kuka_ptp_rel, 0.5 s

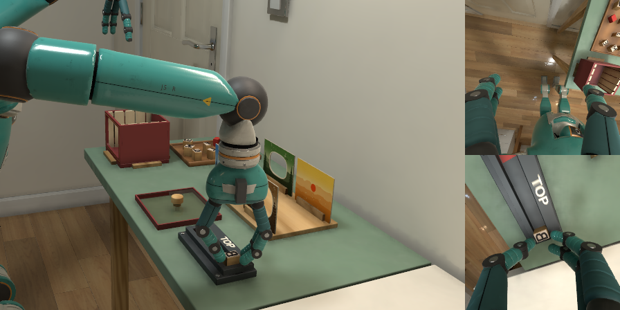R joints 108 124 -93 84 109 -80 7, 354 -664 844, 0 -1 -100, 91 -42 0, 21, tips 0 -20 145, 12 21 147, -12 16 145. L joints 138 64 -63 91 -66 115 -24, 484 151 1071, 0 0 -100, 0 -100 0, 126, tips 0 75 145, 12 -74 147, -12 -74 147. Torso joints 330. Base. Camera -52 -1267 1254, 52 79 -33, 85 -53 6

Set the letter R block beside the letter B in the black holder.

R: PTP_REL {A1 1.05, A2 -0.99, A3 9.74, A4 3.47, A5 -1.89, A6 -8.83, A7 11.89}
R: GRIP(22.3)
R: SET_index({index_x 0.0, index_y -1.6, index_z 0.2})
R: SET_middle({middle_x 0.0, middle_y 1.4, middle_z 0.1})
L: PTP_REL {A1 -0.03, A2 0.01, A3 -0.01, A4 -0.04, A5 -0.03, A6 -0.01, A7 -0.07}
